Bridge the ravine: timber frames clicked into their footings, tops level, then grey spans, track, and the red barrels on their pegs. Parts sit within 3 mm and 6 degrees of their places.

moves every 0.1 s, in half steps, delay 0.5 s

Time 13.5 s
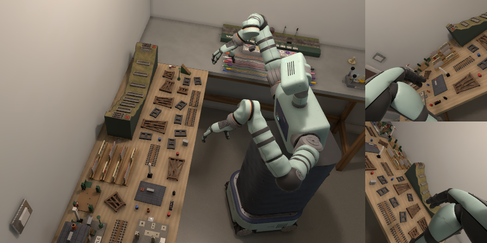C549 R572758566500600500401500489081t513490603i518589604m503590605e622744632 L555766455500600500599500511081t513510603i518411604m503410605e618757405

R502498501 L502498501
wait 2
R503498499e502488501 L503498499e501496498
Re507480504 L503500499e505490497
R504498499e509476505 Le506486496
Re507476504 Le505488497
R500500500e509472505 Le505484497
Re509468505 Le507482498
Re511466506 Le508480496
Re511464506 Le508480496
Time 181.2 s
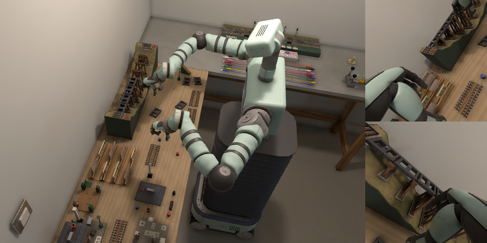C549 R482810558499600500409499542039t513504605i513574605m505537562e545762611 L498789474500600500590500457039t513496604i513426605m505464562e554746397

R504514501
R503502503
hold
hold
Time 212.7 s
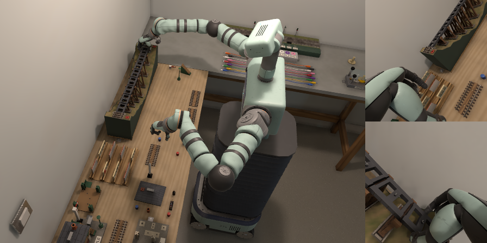C549 R469807642500600499401500517025t512512604i512562605m505538553e566760638 L498789474500600500590500457039t513496604i513426605m505464562e554746397

R503454499m500499506
R503470499m500500505
hold
hold
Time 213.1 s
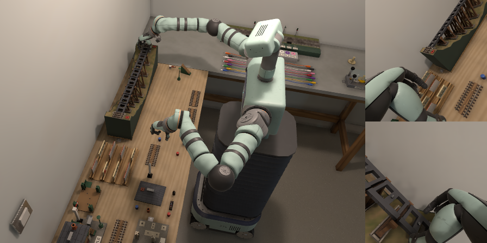C549 R469803642500600499401500517031t512508605i512567605m505538553e566759638 L498789474500600500590500457039t513496604i513426605m505464562e554746397

hold
hold
Rt500497500i500504500
Rt500492500i500509500
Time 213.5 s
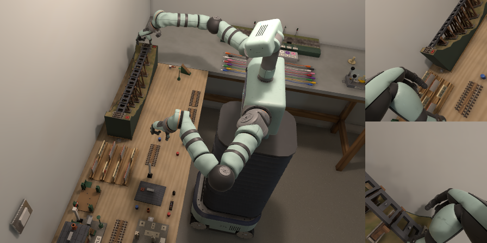C549 R469796642500600499401500517039t513504604i513575605m505536561e566755638 L498789474500600500590500457039t513496604i513426605m505464562e554746397

Rt500488499i500512499
Rt500489499i500510499
hold
hold
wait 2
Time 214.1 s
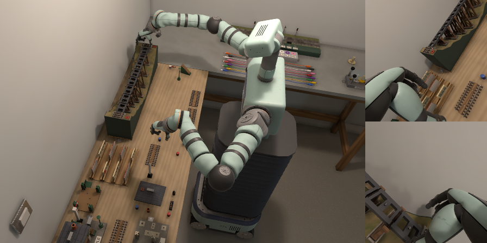C549 R469796642500600499401500517048t513498605i513582605m505537562e566755638 L498789474500600500590500457039t513496604i513426605m505464562e554746397

R504478495t500506502i500498501
R505460485498502499500t500510499i500493499
R516462453497500501500t500513494i500488493
R529476421496500501500t500512489i500488489
R544504401494500500500t500510488i500490488e524488517
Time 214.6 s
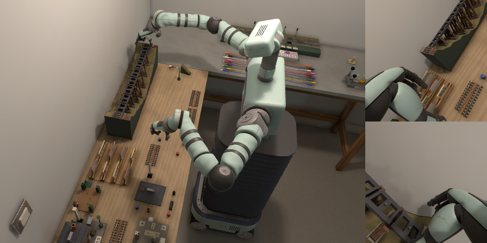C549 R469796642500600499401500517060t513489603i513587604m505537562e566755638 L498789474500600500590500457039t513496604i513426605m505464562e554746397

R554530392494500500500t500506495i500497497
R562546392494500500500t500505498i500497500m500500499
R567552396494500500500t500503498i500497498m500500501
R570554399494500500500t500502497i500498496
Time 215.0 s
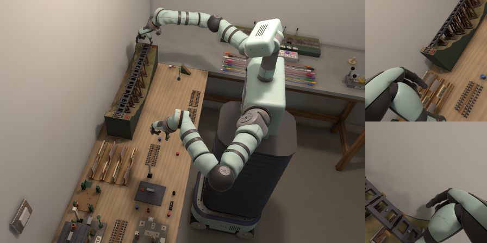C549 R470791637499600498402500517045t513500603i513578604m505537562e568752639 L498789474500600500590500457039t513496604i513426605m505464562e554746397

R573556402494498500500i500499497m500500501
R577558404494498500500t500503499i500497499
R578558406494500500500t500501500i500499500
R581558411494500500500
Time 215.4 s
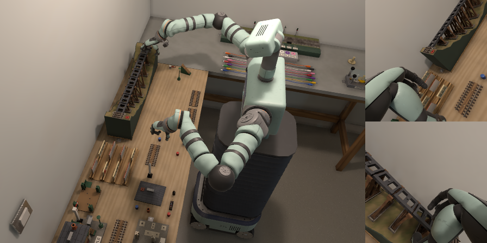C549 R481796615498600494402499518031t513510593i513570595m505537562e573751643 L498789474500600500590500457039t513496604i513426605m505464562e554746397

R582558414494500500500t500499500i500501500
R584558414
R585558417496500499500
R586558420494498500500
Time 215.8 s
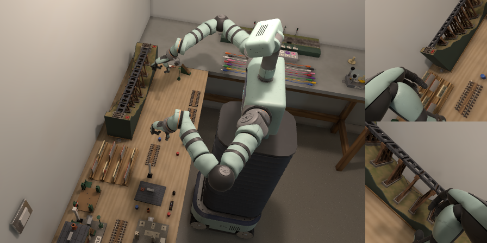C549 R496808593497600491402499518027t513512591i513567591m505537563e575756644 L498789474500600500590500457039t513496604i513426605m505464562e554746397

R585558423e488576462
R578552433496500499500e489574458
R567544447e498568463
R546534465498500499500e503550473
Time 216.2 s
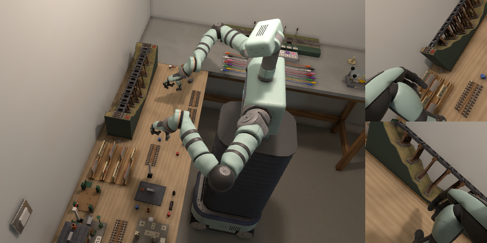C549 R514821574497599487402499518026t513512591i513566591m505537563e573767641 L498789474500600500590500457039t513496604i513426605m505464562e554746398

R528522480e506528483
R513512492e503514492
hold
hold
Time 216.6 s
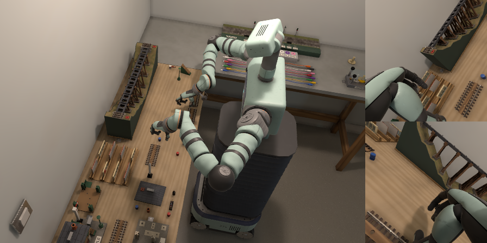C549 R532834557497599484402500518027t513512591i513566591m505537563e570784633 L498789474500600500590500457039t513496604i513426605m505464562e554746398

hold
hold
hold
hold
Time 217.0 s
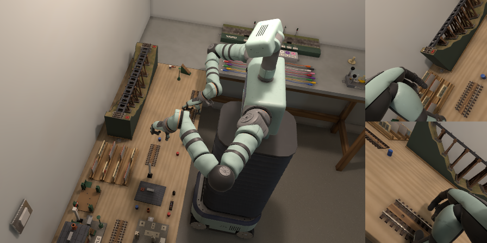C549 R539840551497599483402500518027t513512591i513566591m505537563e571792629 L498789474500600500590500457039t513496604i513426605m505464562e554746398

R503498503
hold
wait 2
R504506499
R505516497
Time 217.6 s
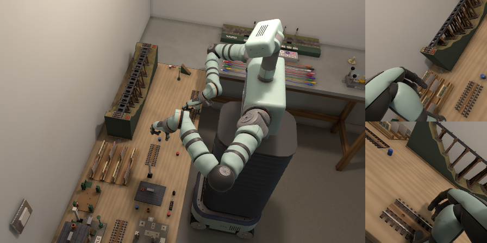C549 R538840551497599483402500518027t513512591i513566591m505537563e571792629 L498789474500600500590500457039t513496604i513426605m505464562e554747398

R504520499
R502520501499500502500
R502518501
R502512501
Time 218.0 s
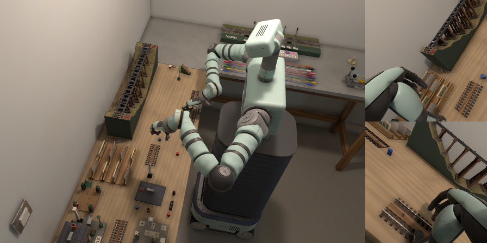C549 R539840552497599483402500518027t513512591i513566591m505537563e571792629 L498789474500600500590500457039t513496604i513426605m505464562e554747398

R503504499
hold
hold
Rt501503500i500497500
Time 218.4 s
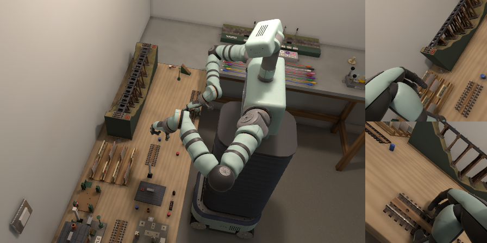C549 R539845551497598483402500518027t513512591i513566591m505537563e572794629 L498789474500600500590500457039t513496604i513426605m505464562e554747398

Rt501505500i500495500
Ri501495500
Ri501495500
Ri500495500
Rt500499499i500498499
Rt500501499i501497499m500500498
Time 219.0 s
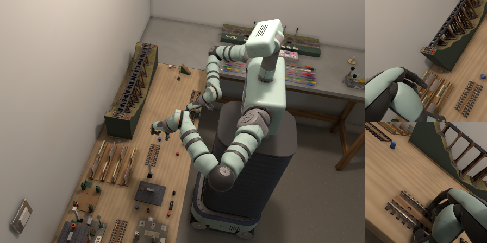C549 R539847551497598483402500518026t513513591i513566591m505537563e573795629 L498789474500600500590500457039t513496604i513426605m505464562e554747398

Rt500504499i501495499
Ri500496499m500500497
Ri500495499
Rt500505499m500500498
R501496503i501494498
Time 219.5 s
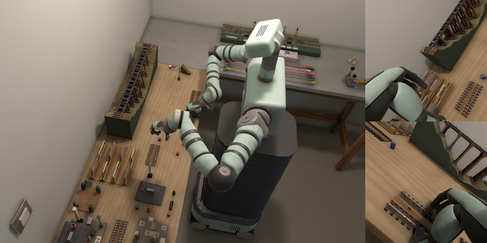C549 R539847551497598483402500518020t514516591i514560592m505537563e573795629 L498789474500600500590500457039t513496604i513426605m505464562e554747398

R490488509t500506498i501493498m500500499
R477476518t500507498i501492497m500500499e489468513
R461466535e487448525
R445458549t501508498i502490497m500500498e493434533
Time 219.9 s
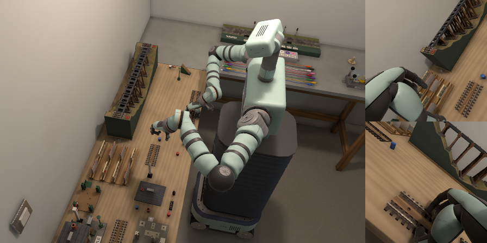C549 R539847551497598483402500518019t514516591i514560591m505537560e573795629 L498789474500600500590500457039t513496604i513426605m505464562e554747398

R433452562t501509497e500426538
R427450570e508424539
R427448577t500511496i501489495m500500499e513426536
R431444580
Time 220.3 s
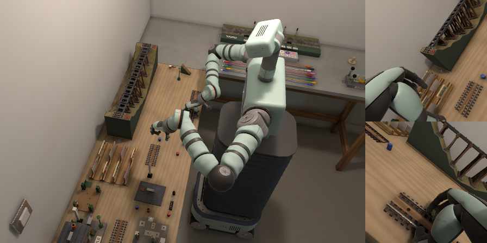C549 R536844553497598483402500518019t514517591i514560592m506537558e572792630 L498789474500600500590500457039t513496604i513426605m505464562e554746398

R437444580t500512496i502487495
R442442584
R449440588t501513495i503486494m500501499
R457438589
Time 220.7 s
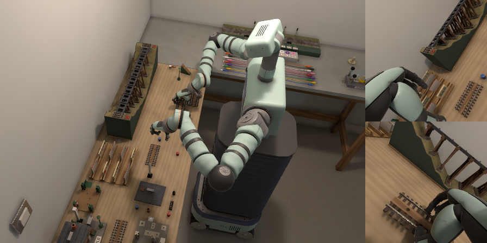C549 R522835566497598483402500518019t514517591i514560592m506537557e572776638 L498789474500600500590500457039t513496604i513426605m505464562e554746398

R472436590t501514495i502485493m500500498
R483438587
R496448573t501516494i502484492m500500499
R506462551
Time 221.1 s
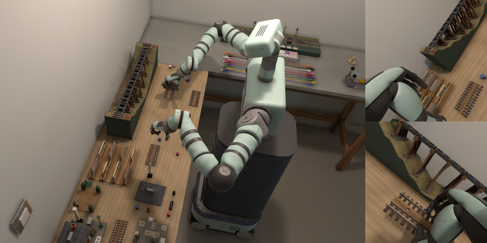C549 R507823584497598483402500518019t514517591i514560592m506537556e577762645 L498789474500600500590500457039t513496604i513426605m505464562e554747397

R506478527
R504490508
hold
R503498499
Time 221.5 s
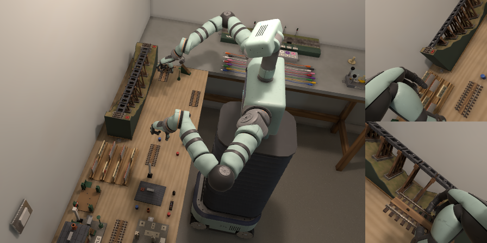C549 R500810603497598483402500518019t514517591i514560592m506537554e585751649 L498789474500600500590500457039t513496604i513426605m505464562e554746397

hold
hold
R503498499
R503498497
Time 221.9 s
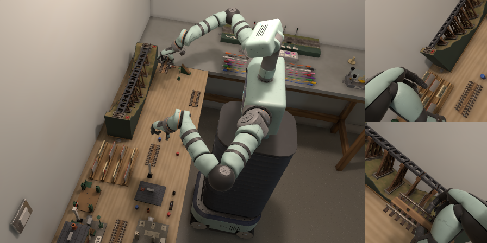C549 R501805611497598483402500518019t514517591i514560592m506537554e589748650 L498789474500600500590500457039t513496604i513426605m505464562e554747397

hold
Ri503483492m500500499
hold
hold
B501504500
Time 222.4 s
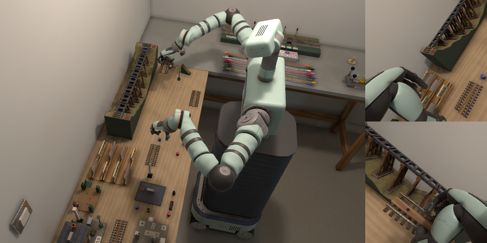C549 R501805611497598483402500518019t514517591i514560592m506537554e589748650 L498789474500600500590500457039t513496604i513426605m505464562e554747397

B505514500
B511527500
L496502488500500500500 B516539500
B519548501
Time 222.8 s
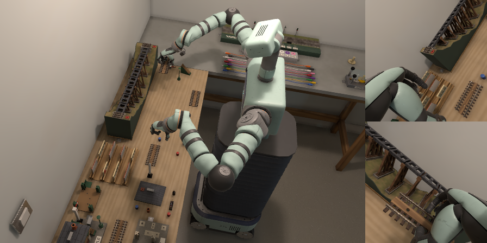C549 R501806610497598483402500518019t514517591i514560592m506537553e589748650 L498789474500600500590500457039t513496604i513426605m505464562e554747398

B521552501
B521551500
L507494504 B518546500
B514536500
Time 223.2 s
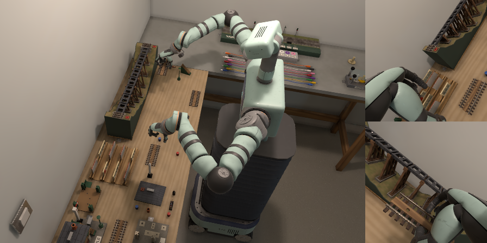C549 R497806605496598482402499518019t514517591i514560592m506537553e585748645 L494788468500600499590500457039t513496604i513426605m505464562e551747392

B509522500
hold
hold
hold
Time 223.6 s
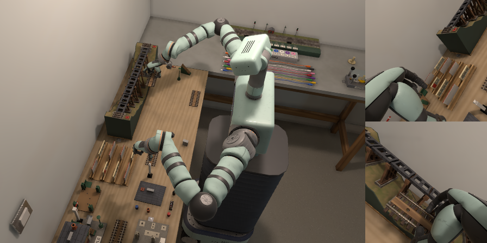C549 R482805581497599483402500518019t514517591i514560592m506537553e573748625 L480790445500600500590500457039t513496604i513426605m505464562e538747372

hold
hold
hold
hold
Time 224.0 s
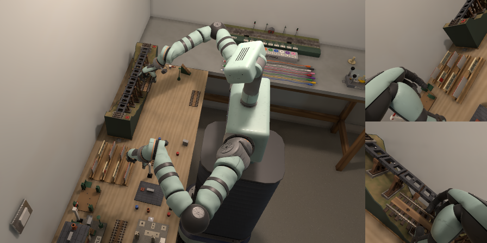C549 R478805574497599483402500518019t514517591i514560592m506537553e568748616 L476790438500600500590500457039t513496604i513426605m505464562e532746363

hold
hold
hold
R501482504
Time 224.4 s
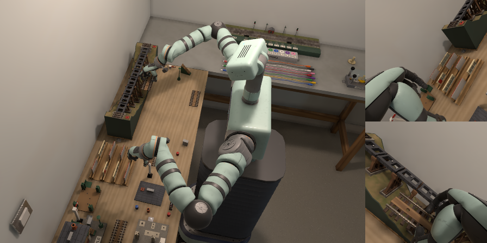C549 R479806576497598483402500518019t514517591i514560592m506537553e567748616 L476789439500600500590500457039t513496604i513426605m505464562e532747363

R492466510
R481460530497500501500
R467460552495500503500
R455474576495500503500
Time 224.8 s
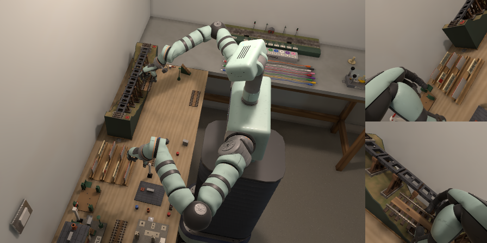C549 R479805575497598483402500518019t514517591i514560592m506537553e567748616 L476789439500600500590500457039t513496604i513426605m505464562e532746363

R450490586495500503500
R455506578495500503500
R464516564495500503500
R478518541
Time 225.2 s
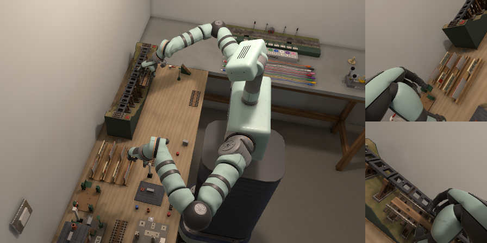C549 R476799580496598482402500517019t514517591i514560592m506537553e568746616 L476789439500600500590500457039t513496604i513426605m505464562e532747363

R489518520
R498510506
hold
hold
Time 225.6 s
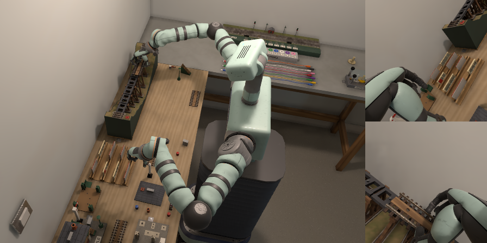C549 R465798597495597477401499517019t514517591i514560592m506537553e564748615 L476789439500600500590500457039t513496604i513426605m505464562e532747363

hold
hold
hold
R501496498
